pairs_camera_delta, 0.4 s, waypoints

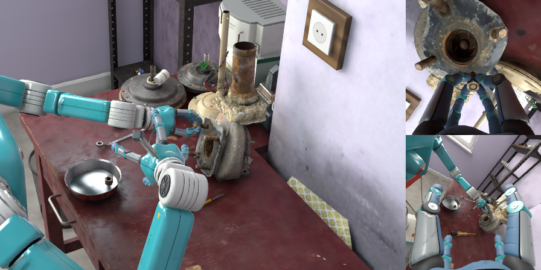R -105 27 1371, -33 -32 89, 93 3 36, 126, tips 0 -73 123, 72 0 123, 0 72 123, -72 0 123. L -19 -27 1867, 90 12 41, -37 71 60, 16, tips 0 15 123, 15 0 124, 0 -15 124, -14 0 123. Camera 1227, 5 -80 -60

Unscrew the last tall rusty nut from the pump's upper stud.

R: position x=+0 y=+0 z=+0 | L: position x=+0 y=+0 z=-1 rotation rx=-46.1 ry=-6.4 rz=-21.0 grip=-14 thumb thumb_x=+0 thumb_y=-12 thumb_z=-6 index index_x=-20 index_y=+0 index_z=-11 middle middle_x=+0 middle_y=+19 middle_z=-10 ring ring_x=+16 ring_y=+0 ring_z=-9
